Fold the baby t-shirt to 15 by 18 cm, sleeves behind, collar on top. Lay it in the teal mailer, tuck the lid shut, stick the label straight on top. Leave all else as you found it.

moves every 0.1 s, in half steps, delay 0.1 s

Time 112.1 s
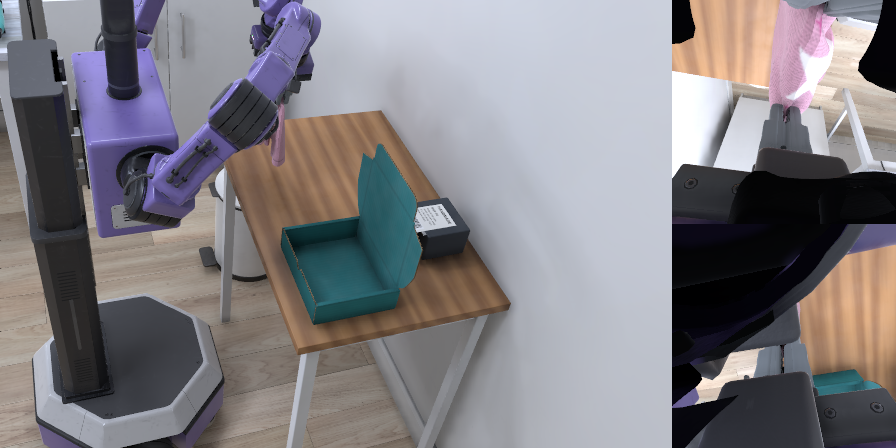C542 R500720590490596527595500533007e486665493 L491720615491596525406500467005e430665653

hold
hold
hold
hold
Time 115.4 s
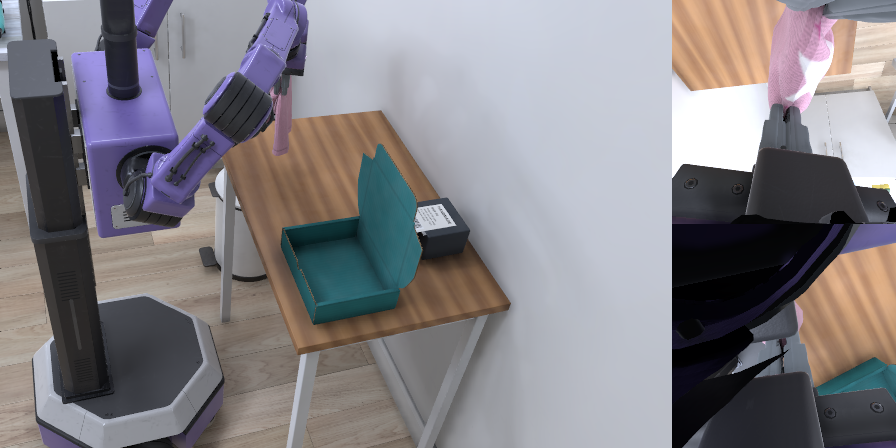C542 R499717597503594534600499493007e484663496 L501717623503595531400501507004e435672661

R497492524506532499500e495494515 L527492519506532499500
R497492524506532499500e495496517 L527494517504530499500
R497492524504530499500e492494519 L525494517504530499500
R500494522504528499500e494496519 L525494517504528499500
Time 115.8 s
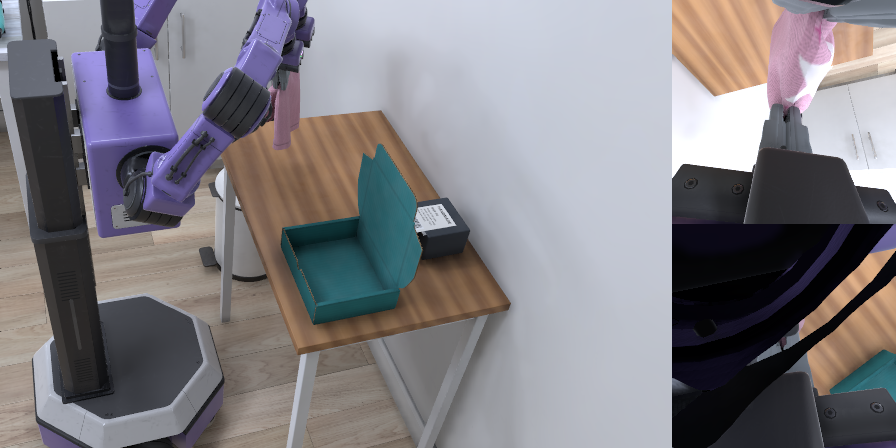C542 R499716600510593535597499476007e483663498 L505716626509594533403501524004e437675663

R500492522504528501500e494494519 L523492517504528499500
R500494520504526501500e496496520 L522494514504526499500
R500494520504524501500e496496520 L520494512504524501500
R499494518504522499500e497498518 L519496510504522501500
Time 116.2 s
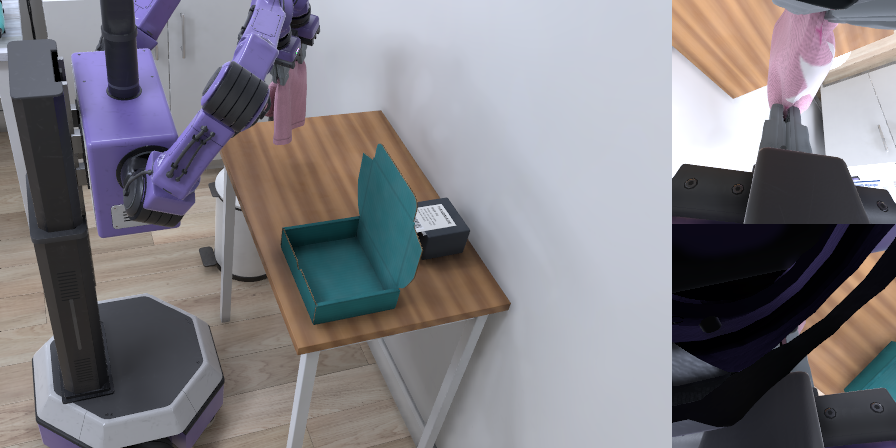C542 R499715604515592535592500462007e482662501 L509715629514593533407501538004e439678665

R499496516504520499500e497498516 L517496509502520500500
R499494514504518499500e499498514 L515496507502518498500
R500496512502514500500 L511496506502514498500
R500496510502512500500 L509496504502512498500
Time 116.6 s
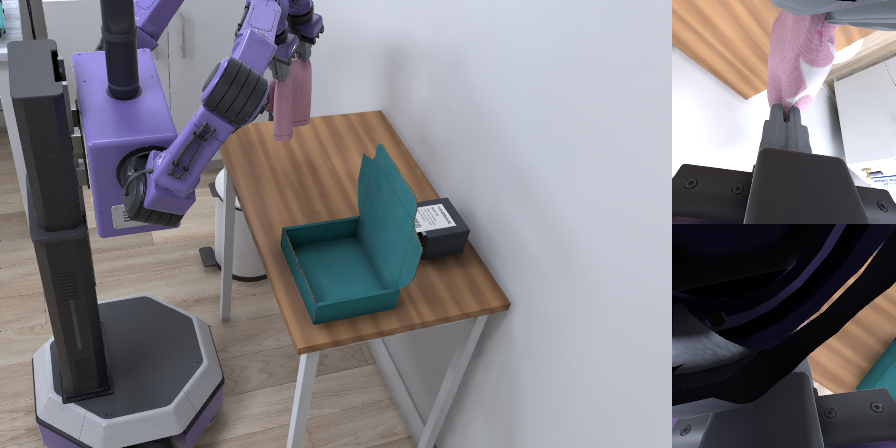C542 R499715606519592535588500452007e482662504 L512714630518593533412500547004e440680667

R499498508 L506498503
hold
hold
hold
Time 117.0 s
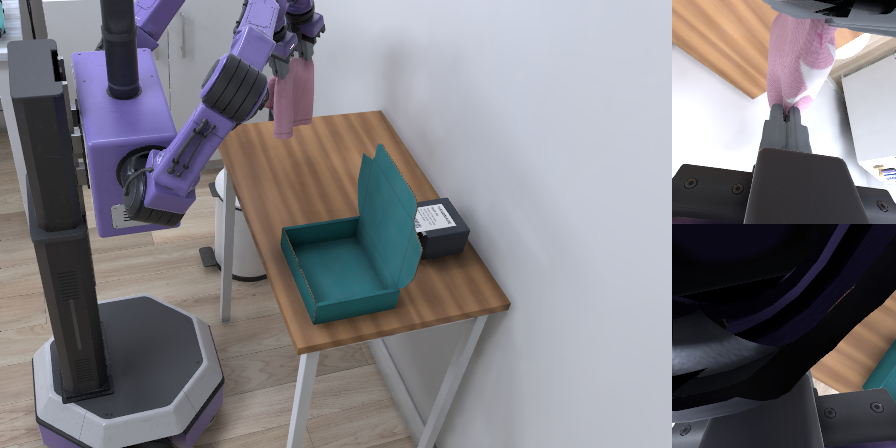C542 R499714608520592535586501449007e481661505 L513714631520593532414500551004e440681667

hold
hold
L500500500
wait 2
B500500495
B500500486
B500500473
R503500496 B500500461
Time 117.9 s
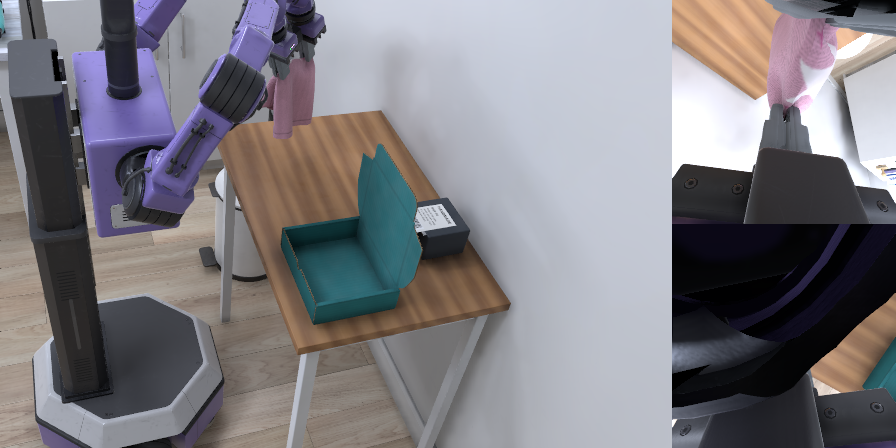C542 R500714606521592534584501447007e479661502 L514714628520593532415500553004e444681666

L501500496 B500500449
L501500496 B500500440
R501500496 L501500496 B500500432
R498498498500502500500 L501498496500502500500 B500500426
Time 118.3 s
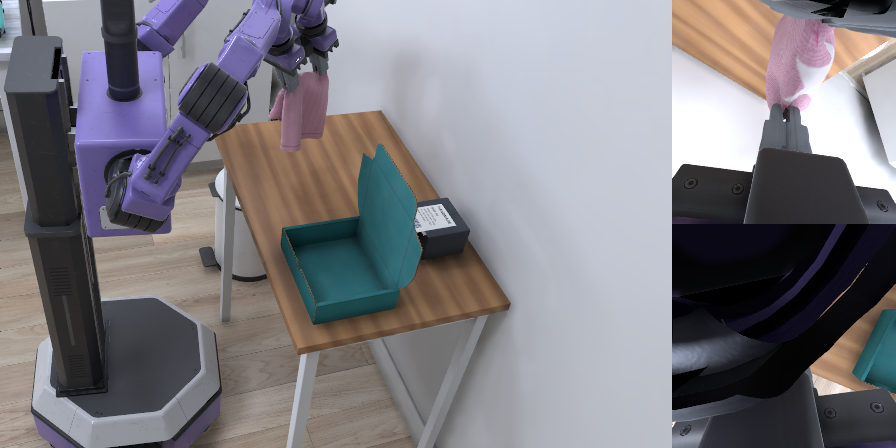C542 R507714591526592531575501434007e469661491 L524714611525593528425500566004e462681658

R498498498 B500500422
B500500421
B500500422
L500500500 B500500425
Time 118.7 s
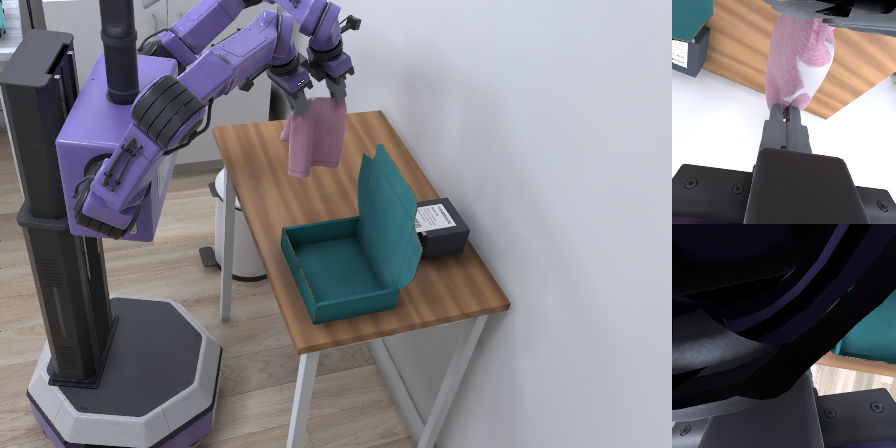C542 R512714568532592524558501418007e452661479 L533714583531593522442500582004e484681644

R500500500 B500500430
B500500436
L500500502 B500500445
B500500456
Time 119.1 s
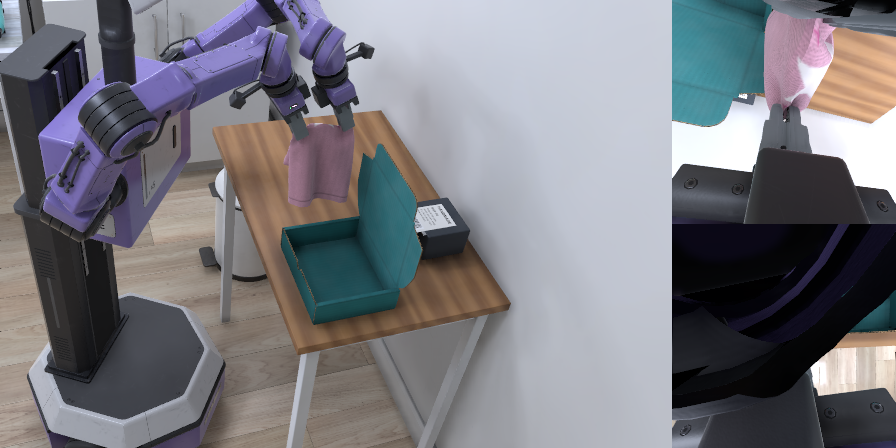C542 R512714547537592517540501408007e436661473 L536714558535593515460500591004e499681628

R500500502 B500500468
L499500504 B500500480
R499500504 B500500492
L501500504500498500500
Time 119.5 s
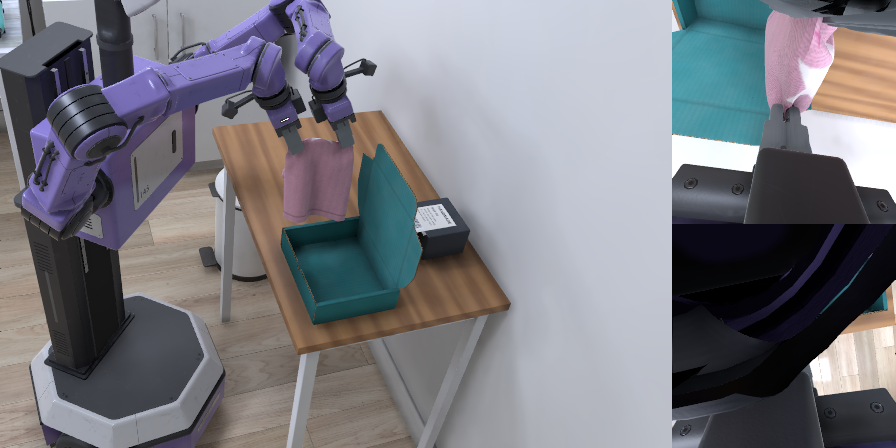C542 R510714538538592514532501405007e430661471 L536714547536593512468500595004e504681622

hold
hold
hold
hold
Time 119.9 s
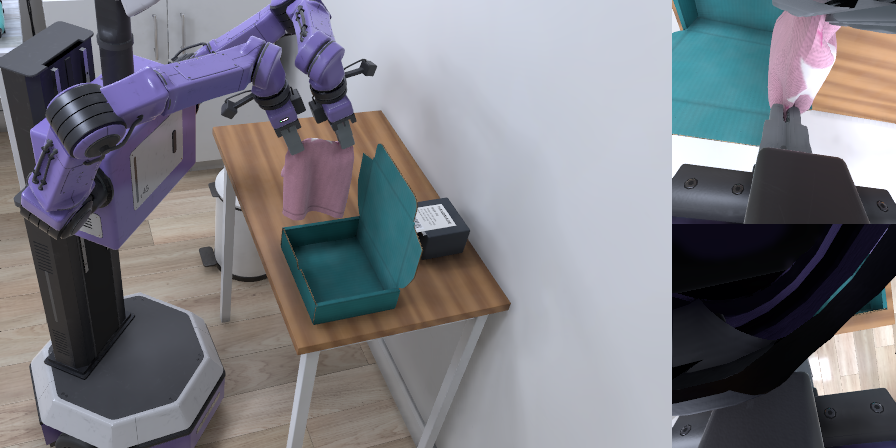C542 R510714539538592514532501405007e430661472 L536714548536593512467500594004e503681622

hold
hold
hold
hold
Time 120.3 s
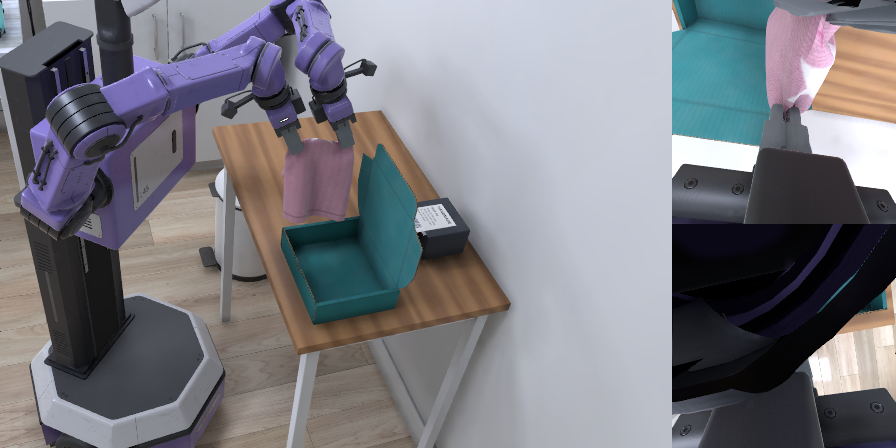C542 R510714539538592514532501405007e430661472 L536714548536593513467500594004e503681622

hold
hold
hold
hold
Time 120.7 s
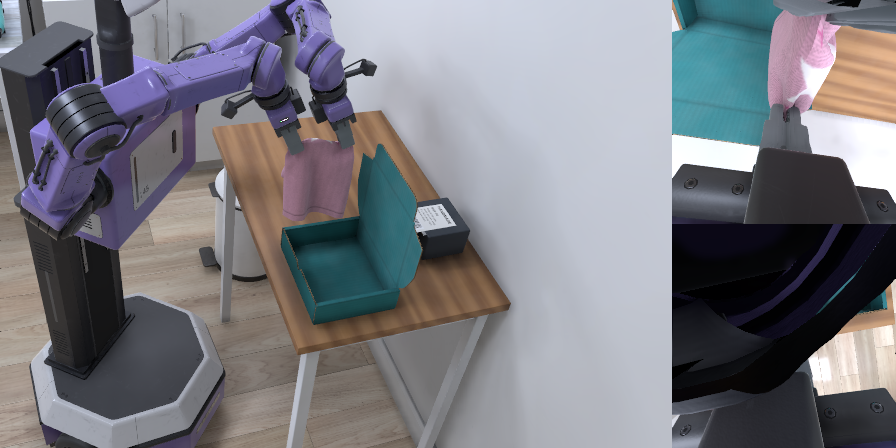C542 R510714539538592514532501405007e430661472 L536714548536593513467500594004e503681622

hold
hold
hold
hold
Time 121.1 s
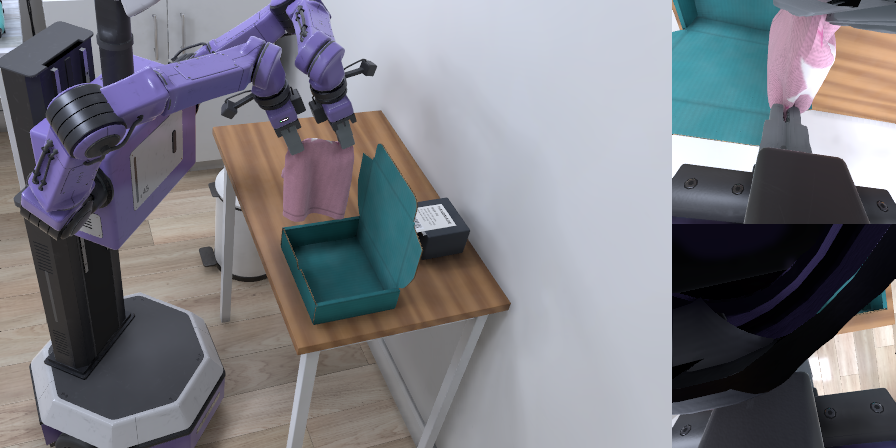C542 R510714539538592514532501405007e430661472 L536714548536593513467500594004e503681622

hold
hold
hold
hold
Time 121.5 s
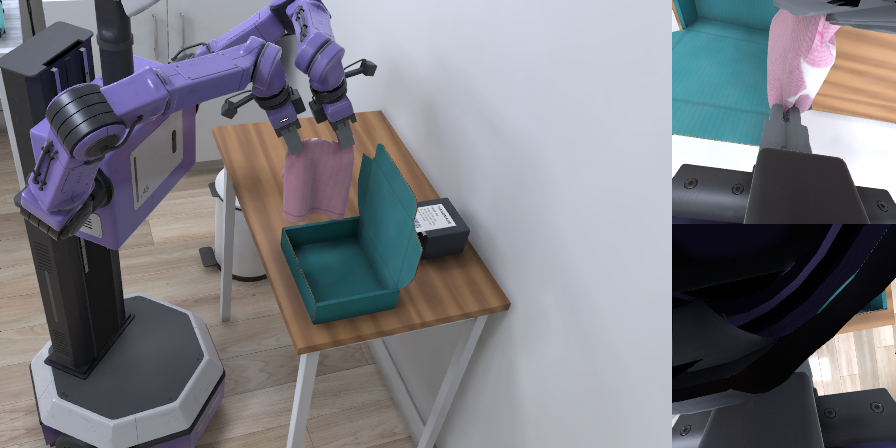C542 R510714539538592514532501405007e430661472 L536714548536593513467500594004e503681622

R506504501500500498500 L506504501500500498500
R511510504501500496500 L512510502501500496500
R517516505501500494500 L517516505501500494500
R521518506501500494500 L519520506503500494500
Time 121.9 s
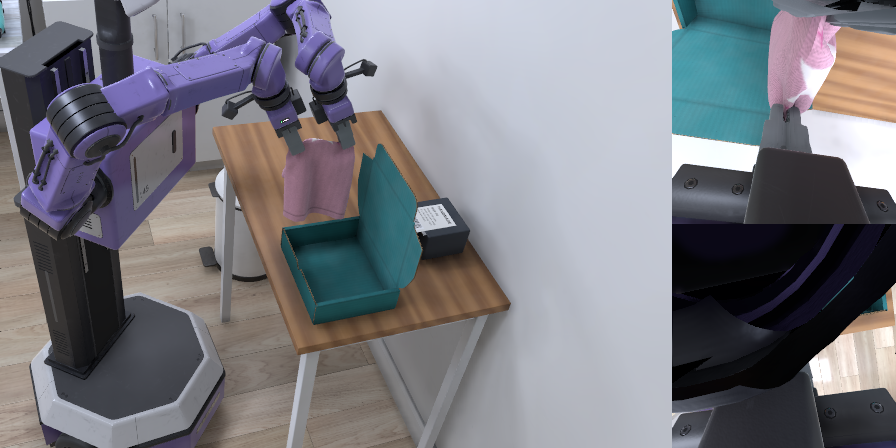C542 R511715539539591514532501405007e431661472 L537715548537592513467500594004e504681622

R523522506501500492500 L521522506503500493500
R522524504501500492500 L521524506503500493500
R520526504501500492500 L519526506504502491500
R518528503503498493500 L518528503504502491500
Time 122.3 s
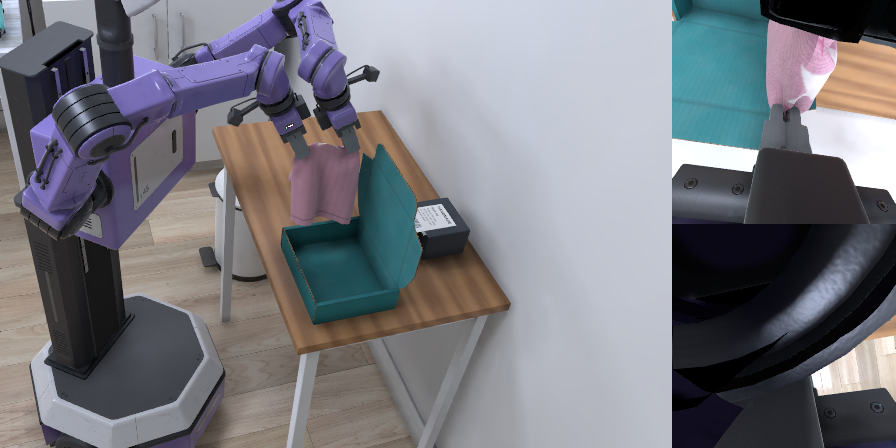C542 R515719540542590515533500405007e433662473 L540718549540590514466500594004e505683623

R513530505503498493500 L514532503
R512534502503500493500 L512534502501500492500
R508534500 L508536501501500494500
R506536499501500494500 L508538501e514522503
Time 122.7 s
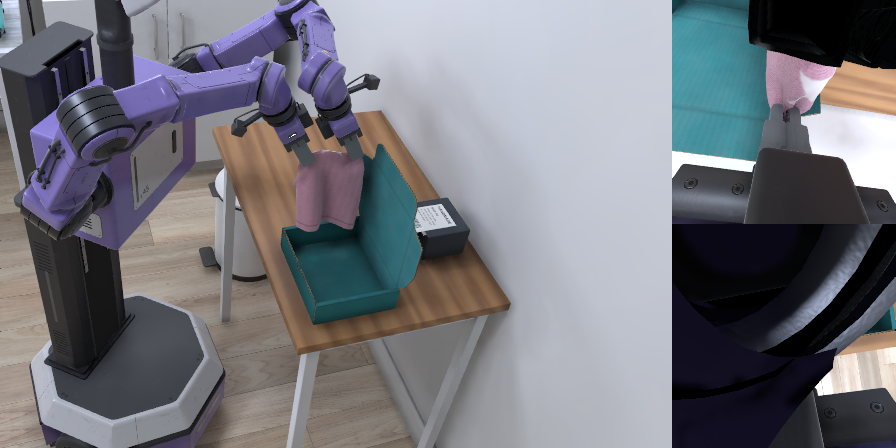C542 R517724541545588516533500406007e434662473 L542723549544588515467500594004e507686624

R504538501501500496500 L506540501501500496500e514522501
R504540501501500496500 L506540499e514522501
R504540501 L504540499501500496500e512520500
R502538500 L502538498
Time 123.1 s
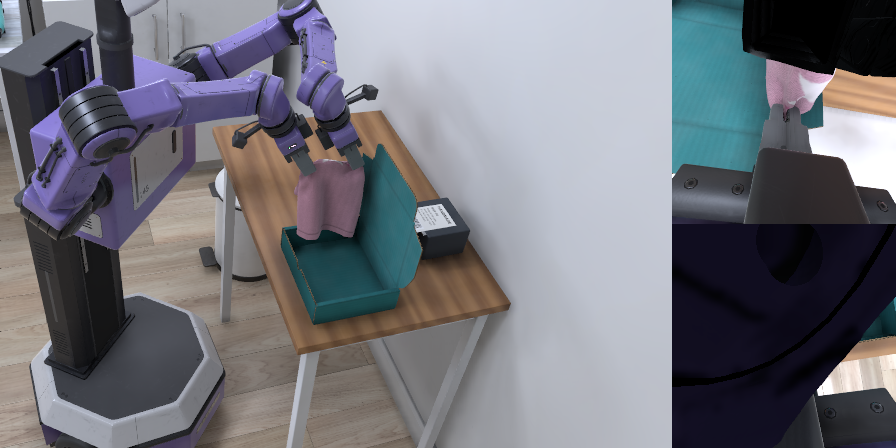C542 R518730541547587517533500406007e435662474 L543730549546588516467500594004e509689624

R502536498500500498500 L500536500
R500532498e508504500 L500532500502500498500
R500522498500500498500 L500524500
L500514500
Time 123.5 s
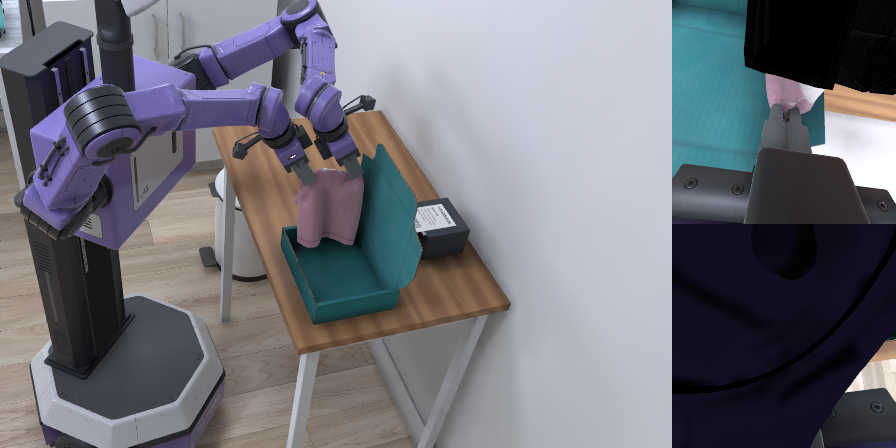C542 R518735541548586517533500406007e436663474 L544735549547587516467500594004e510691624

hold
hold
L500500500
hold
R500500500
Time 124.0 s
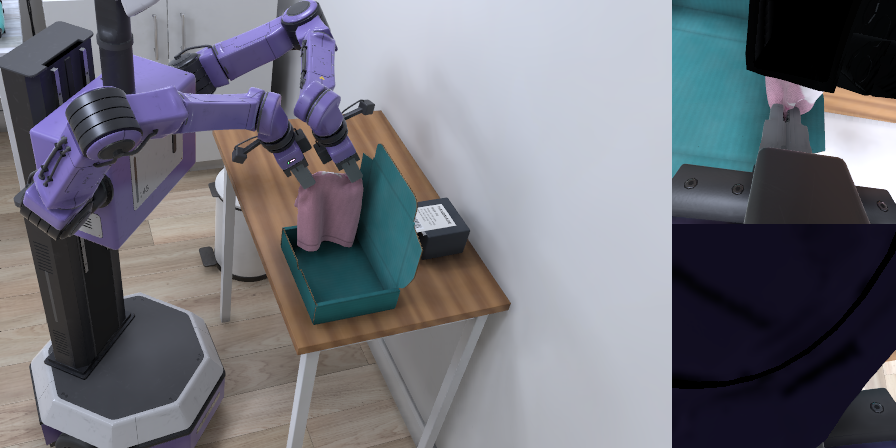C542 R518736541548586517533500406007e436663474 L544736549547587517467500594004e510691624

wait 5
R497504506 L497504506
R496508511 L496510511
R495512515 L495514515
R495514515 L495514515
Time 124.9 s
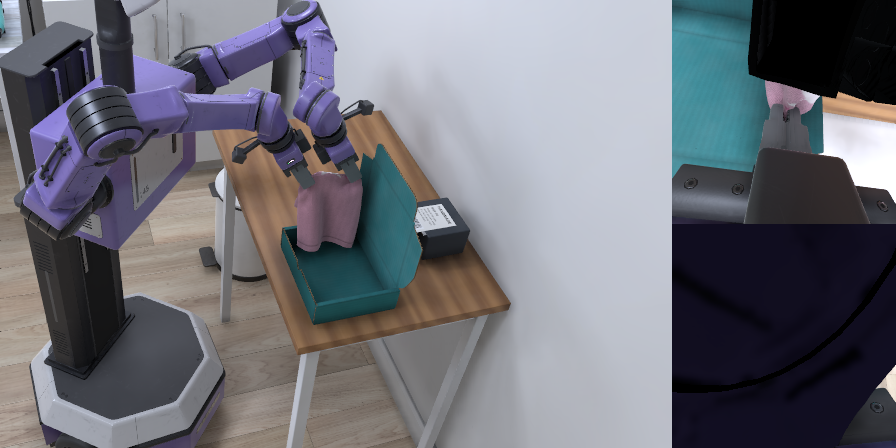C542 R518737542548586517533500406007e437663475 L543737550547587517467500594004e510692625

R496514511 L496514511
R497514507 L497514507
R497512504 L497512506
R498510502502500500500 L498510502
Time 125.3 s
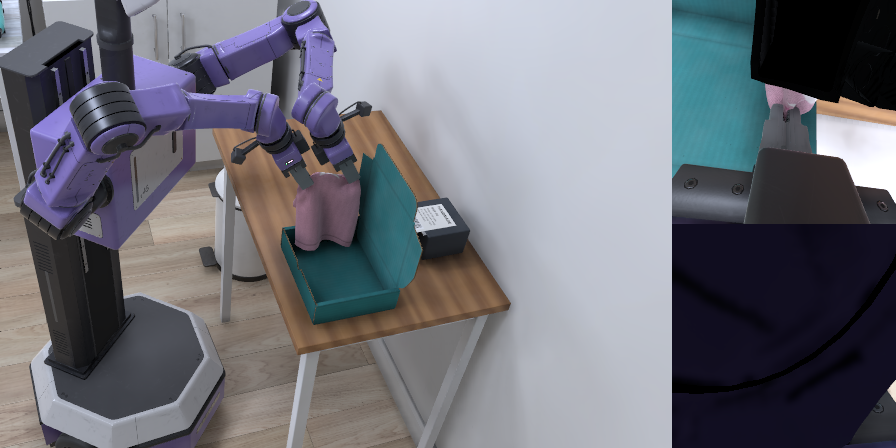C542 R518740543548586517533500406007e437662477 L542740552547587517467500594004e510692626

R501508496504500501500 L501508496502500500500
R502506490506500501500 L504506489506500501500
R506504479508502501500 L506504481508500501500
R510504471508502501500 L510504471508502501500
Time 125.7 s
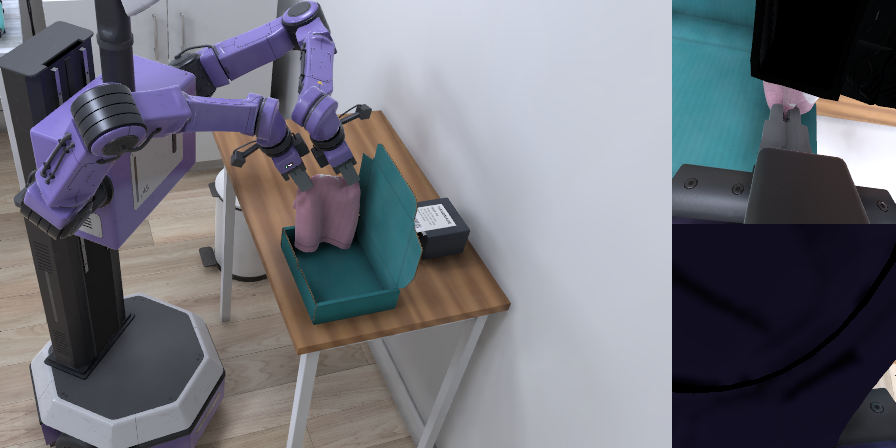C542 R518741542548586519533502406007e437663475 L543741551546587519467497594004e511692624

R511502465508500501500 L510504467508502501500
R513502464507500503500 L513504464507500503500
R513504462509500504500 L513504462509500504500e508504447
R514506460509500504500 L514506460509500504500
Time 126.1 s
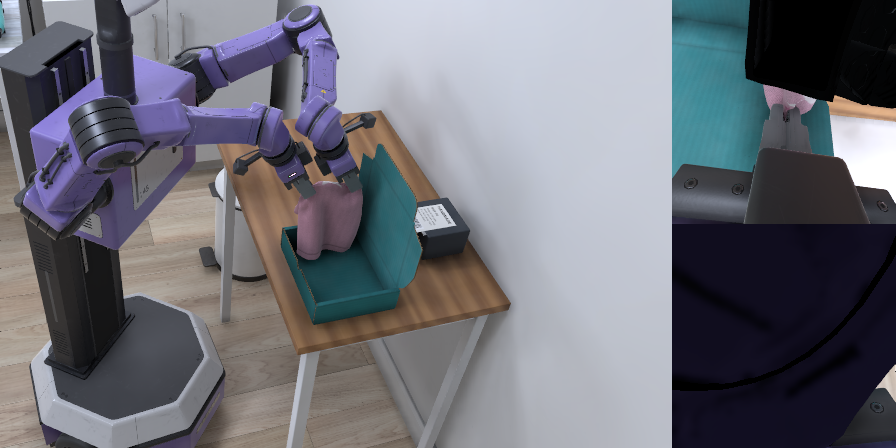C542 R520741537547586523533507406007e438666469 L545741546545586523467493594004e512691617

R514508460511500504500 L514508460510500502504
R514510460511500504500 L513510462510500502500
R514512460511502504500 L513514462510500502500
R514516460511502504500 L514516460511502504500
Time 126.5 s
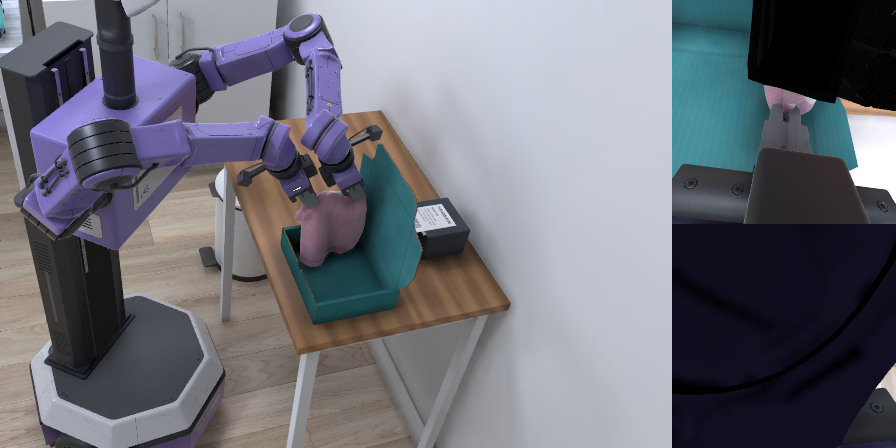C542 R522743531545585528533513407006e438670462 L547743539543586528467487593004e512692608

R514518460511502504500 L514518460511502504500
R514522460511500504500 L514520460511500504500
R514524460512500502500e507540451 L514524460512500502500
R514528460512500502500 L513528462512500502500
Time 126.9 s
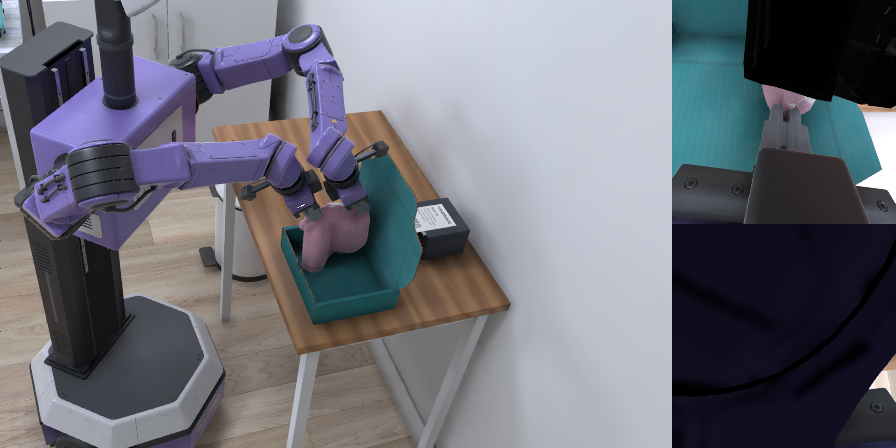C542 R524745525543584532532519407006e439673457 L549745534541585532467481593004e512693600

R514532460511500504500 L513532462510502502500
R511536461511500504500 L513536462509502504500
R511536463511500504500 L513536464509500504500
R511538465509500504500 L513538466511500504500e495538442
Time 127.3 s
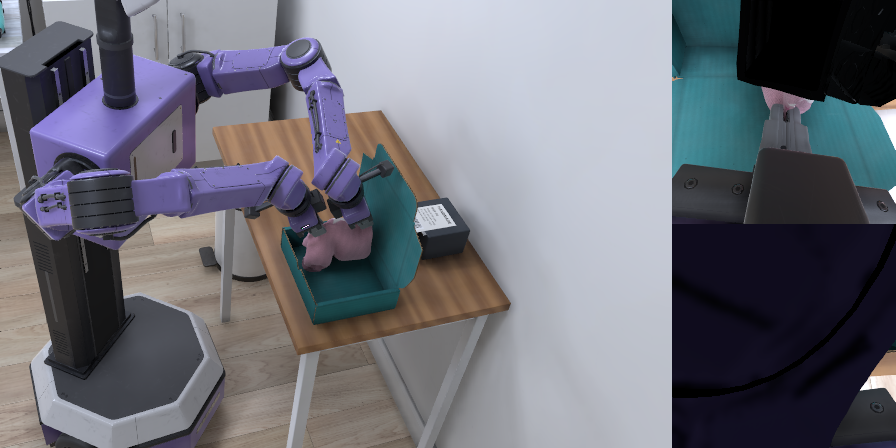C542 R526750519541583538532525409006e440680449 L551750528540584537468475591004e512696591

R513536466509500504500 L513536466510500502500e494540446
R510536467509500504500 L510538467510500502500
R512536468511502504500 L512536470510500502500
R510536469512502502500 L510536471510500502500
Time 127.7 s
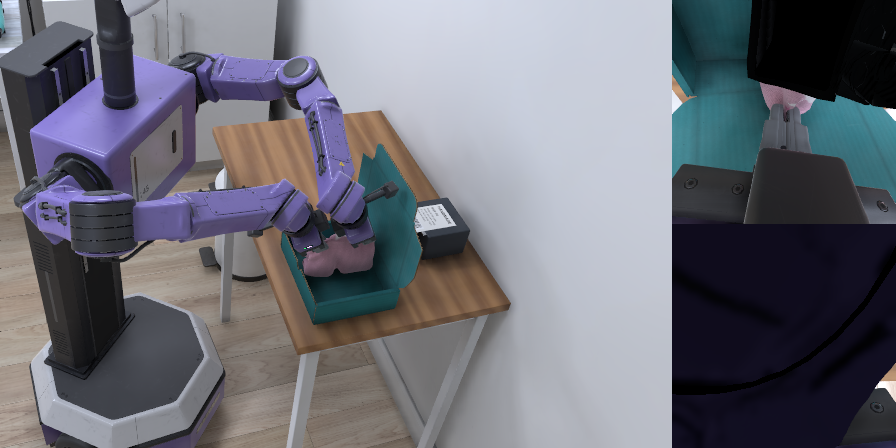C542 R528757513539581543531532411006e441688443 L553757522538582543468468589004e510704579

R510536471510500502500 L510534471509502504500
R507534473509500504500 L509534473509502504500
R509532475509500504500 L509532475510502502500
R506530477507500503500 L508532479508500501500
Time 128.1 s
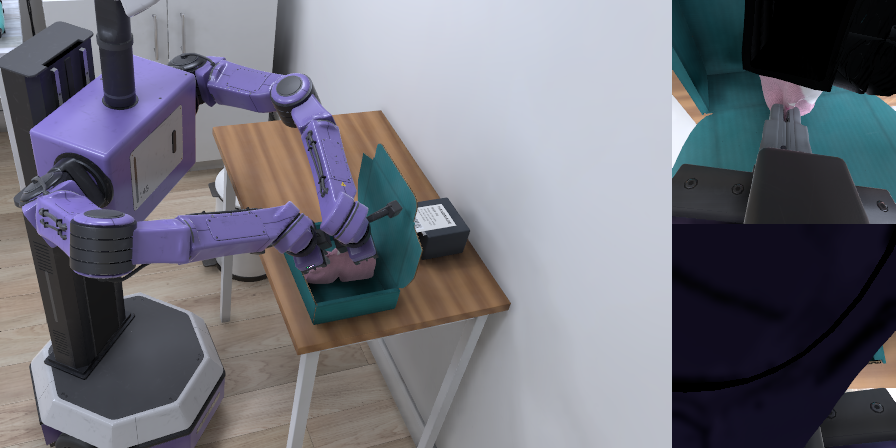C542 R529762509538580547531537412006e441694439 L554762518536581547469463588004e507710571

R506528479506500501500 L508528479506500501500
R506526481506500501500 L508526481506500501500
R505524483506500501500 L505524483
R505522485 L505524485504500501500
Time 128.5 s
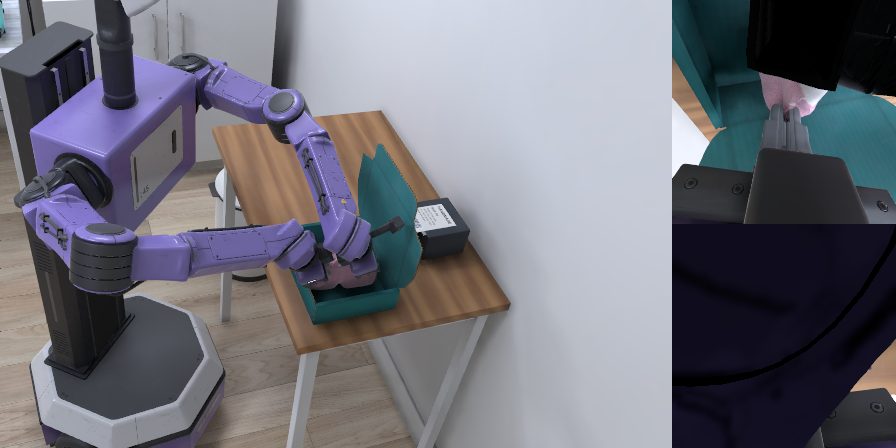C542 R530767506537578550530540414006e441698437 L556767515535579550470459586004e504715564

R505520485504500501500 L505522485504500501500
R505520487504500503500 L507520487504500501500
R505518487504500503500 L505518487504502501500
R504518489504500503500 L504516489504502501500
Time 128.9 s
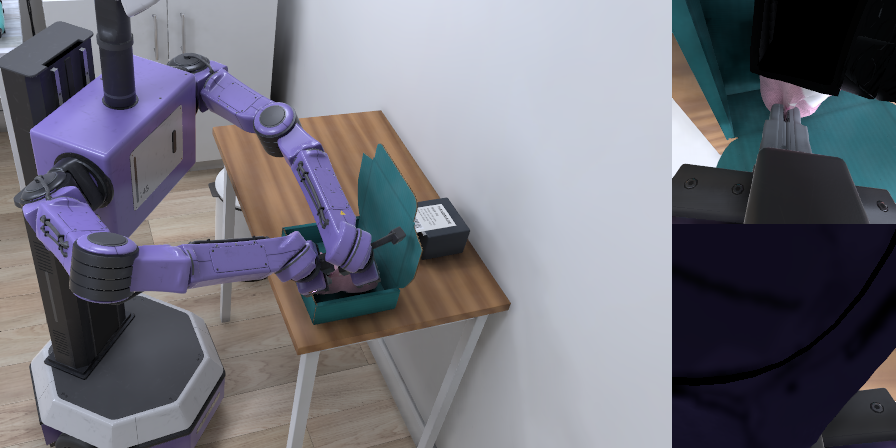C542 R531770504536578552530543415006e442701436 L556770512535578551470457585004e500720559

L501512492
hold
hold
hold
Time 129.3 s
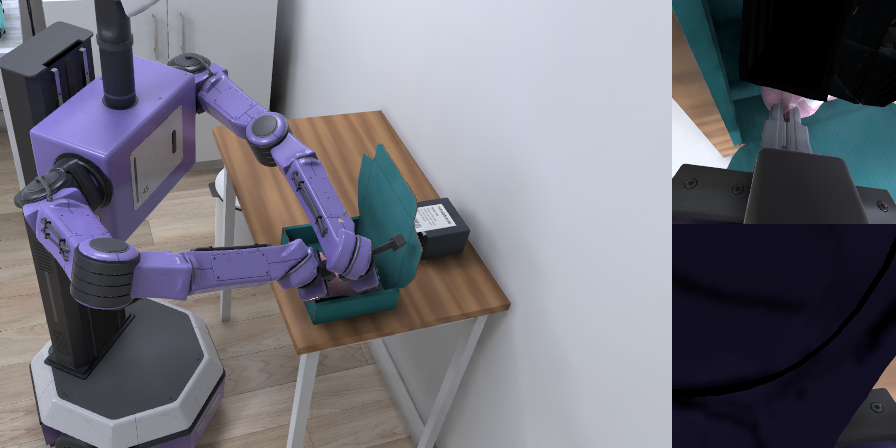C542 R532771503536577552530544415006e442703436 L557771511535578552470456585004e497722556

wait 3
R497492506498500498500 L499492504498500500500
R494482509496500497500 L496482511496500499500
R491474515493500497500 L493474517493500497500
R490468519492500499500e496470511 L490468520491500496500e548454560
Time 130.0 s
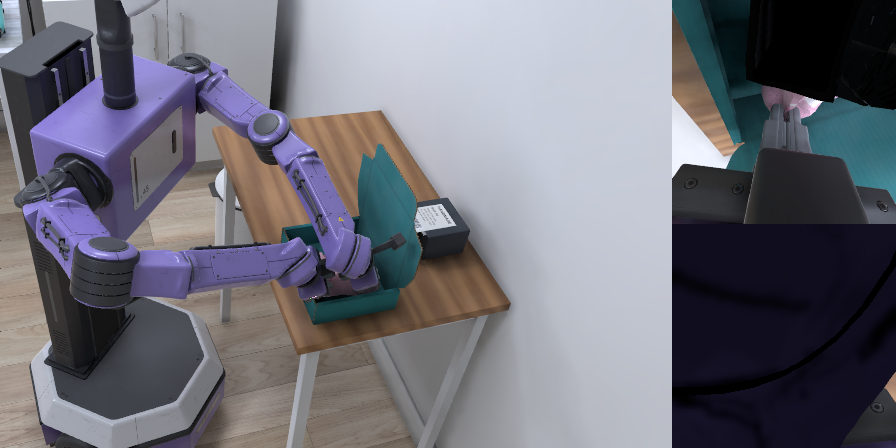C542 R531770503537578551530542415006e441701436 L556770512535578551470457585004e501719560

R490466522490500498500e495466513 L490466522490498498500
R490464522491500496500e495464515 L489464524490498498500
R489464524489500496500e495460517 L489464524490498498500
R489464524489500496500 L489464526489500496500
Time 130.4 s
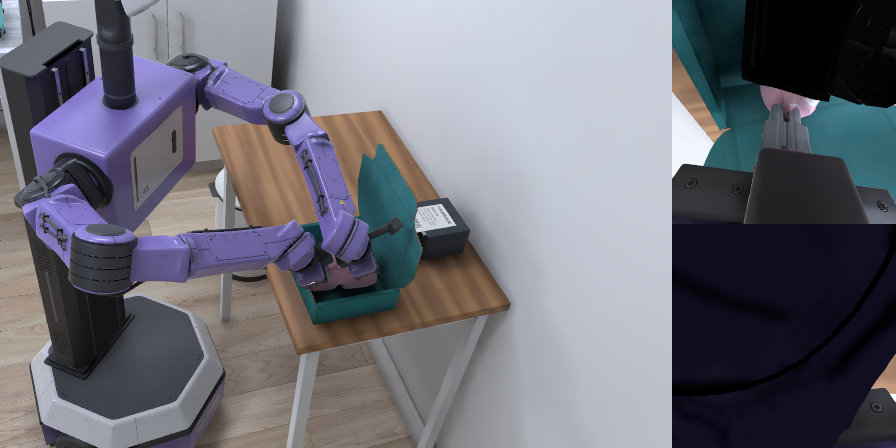C542 R530765506538579547531537413006e441695438 L555765515537580547469463588004e507712569

R489462526489500496500 L489462528489500496500
R489462528489500496500 L488462530489500496500
R488462530489500496500 L488460530489500496500
R488460532489500496500 L488460532488500498500
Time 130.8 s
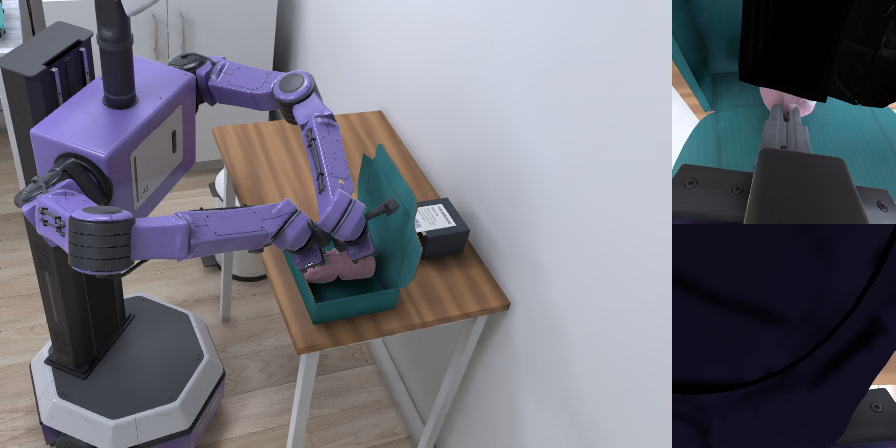C542 R528759511540581542532531410006e440688442 L553759519539582542469469590004e510705578

R487458534487500495500 L488458532486500497500
R487456534487500495500 L487458534487500495500e513468561
R487458534487500495500 L487458536487500495500e510472563
R487460536487500495500 L487460536489498496500
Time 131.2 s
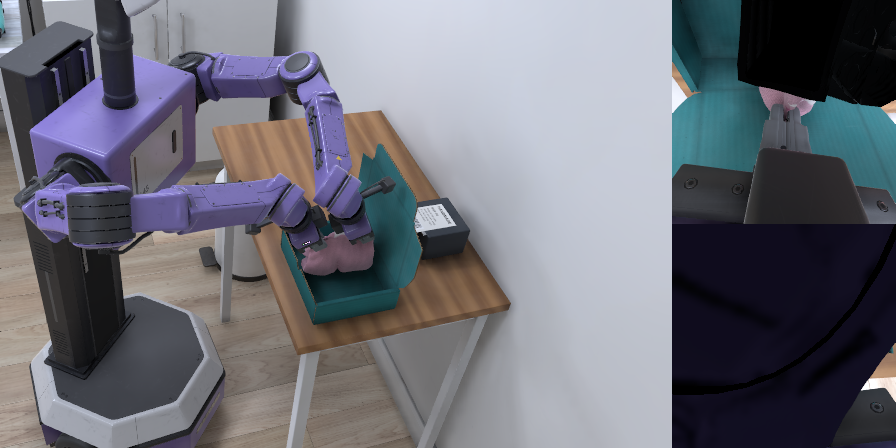C542 R527754515542583537532525409006e440682447 L551754524540584536468475592004e512700585

R487464536487500495500 L487464536489498496500
R487468538487500495500 L487470538489498496500
R487476536489500496500 L487476538489500496500
R487484538491500496500 L487484538490500498500
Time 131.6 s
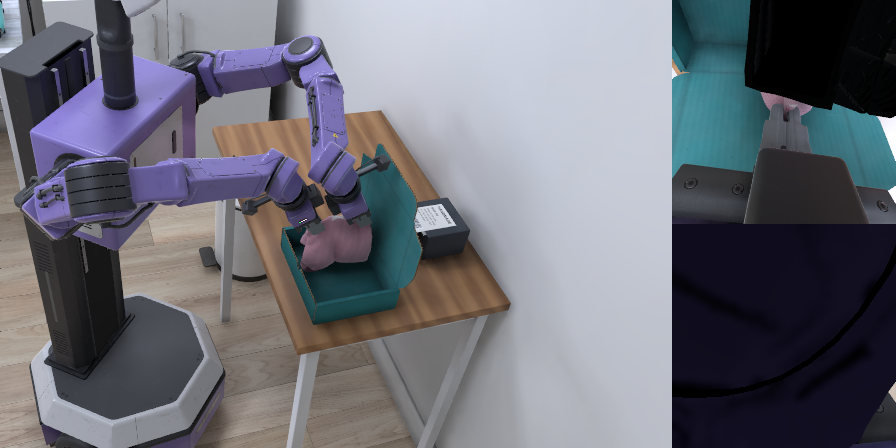C542 R524747521544585531533517407006e438674455 L549747530543585530467483593004e513695597

R487490538493500497500 L489488539492500499500
R485492536493500497500 L487492536492500499500
R485494536 L487494536
R485494536494500499500 L487494536494500497500
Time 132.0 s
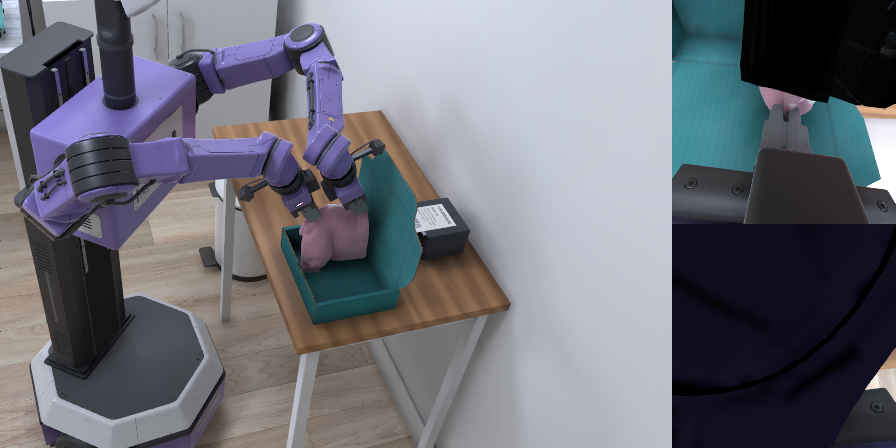C542 R522746527545585527533512406006e438670461 L547746536544586526467488594004e513694606

R487496536494500499500e504482533 L487496536e501500547
R487496536494500499500e504484533 L487498536494500499500
R487498534494500497500e502484531 L487498534
R488500530 L490500533496500499500
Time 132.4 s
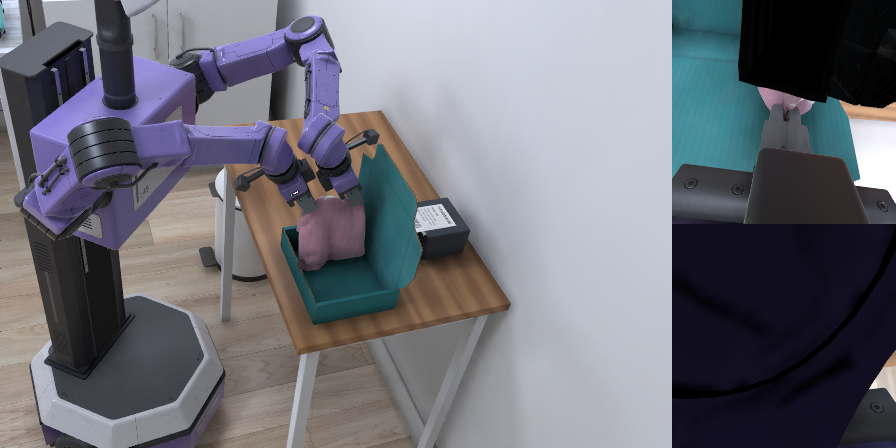C542 R520745533546585524533509406006e439667466 L545745541545586523467491594004e513694613

R492500521
R496498511498500500500 L496500511
hold
hold
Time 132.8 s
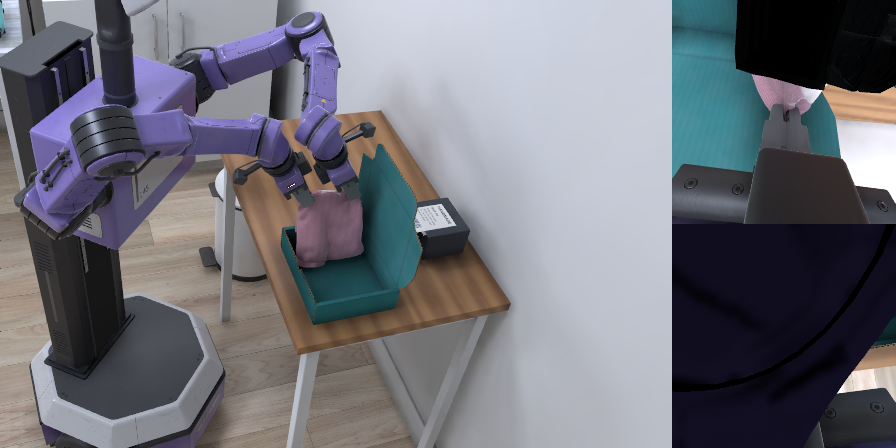C542 R519745536547585523533507406006e439666468 L544745545545586522467493594003e513694616

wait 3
R500500502
R500498502
hold
hold
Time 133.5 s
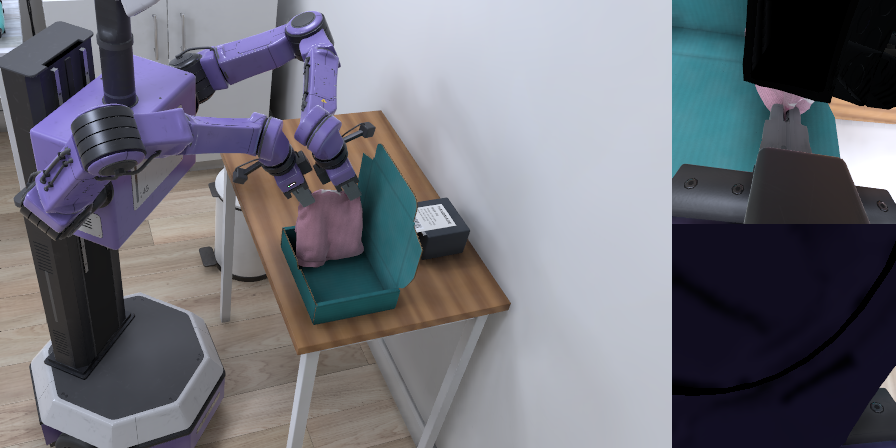C542 R519745536546586523533507406006e439666469 L544745545545586522467493594004e513694616

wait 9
R498498500 L500498500
R498488500 L500488500498500500500
R498476500498500498500 L500476500
R498464500496500497500 L498464502496500499500
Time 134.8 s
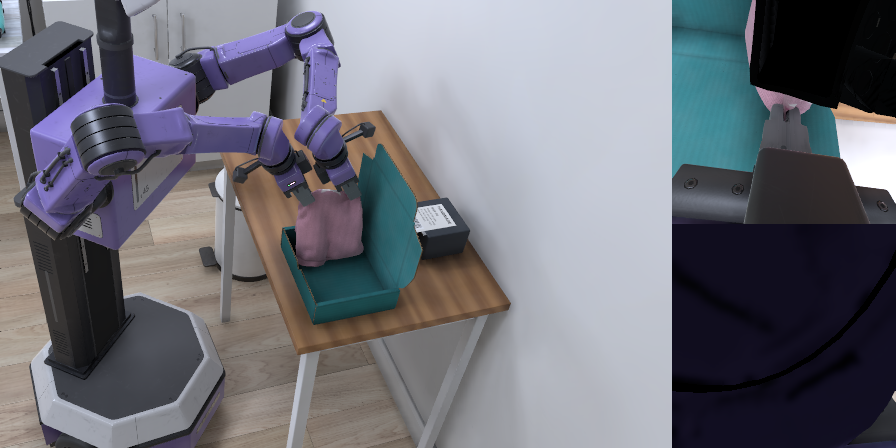C542 R519744536546586523533507406006e438666468 L544744545545586522467493594003e512693617

R498460500 L498460502496500497500
R498458500494500499500 L498458502494500497500
R498458500 L498458500
R498460502494500499500 L498460500494500499500
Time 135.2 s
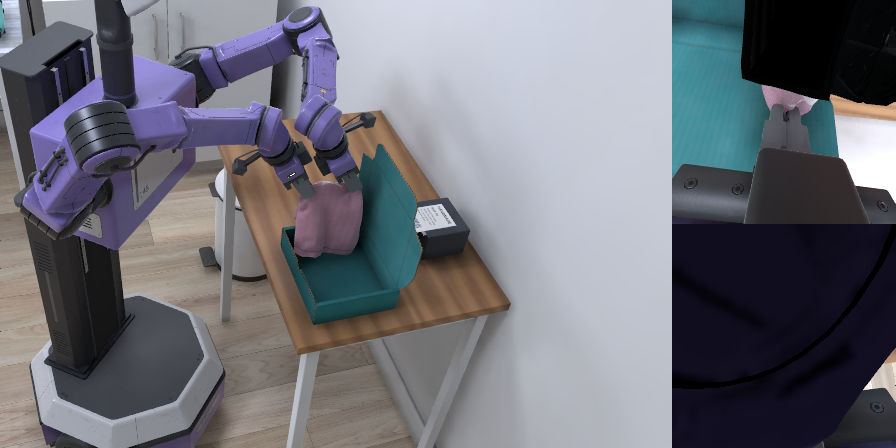C542 R519739536547585521533505406006e436665468 L544739545546586520467495594003e511691617

R498464502494500499500 L498464502e495492507
R498470502494500497500 L500470502494500497500
R498478502494500497500 L499478504
R497486506 L497486506496498499500
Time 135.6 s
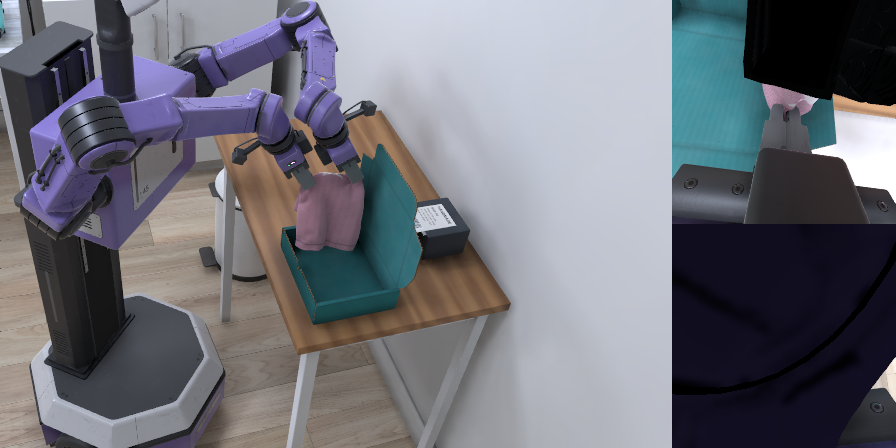C542 R518733537548586518533502406006e434663470 L544733545547587518467498595003e510689619

R496492511 L496492511
R492496523 L492498521498500500500
R488500532 L488500532
R486502542e505494527 L486502542
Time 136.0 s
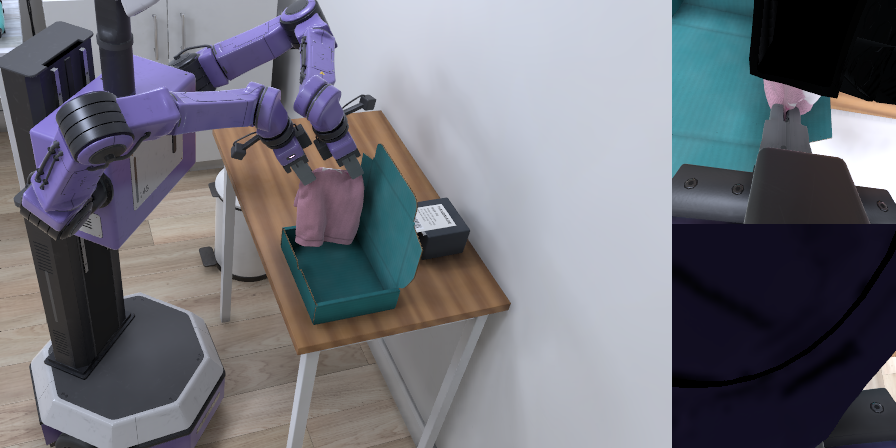C542 R518731538549586518533500406006e434662472 L543731547547587517467500594003e509689622

R483502546 L483502546
R484502544 L484504544
R485502538 L487504536
R489504526 L491504527
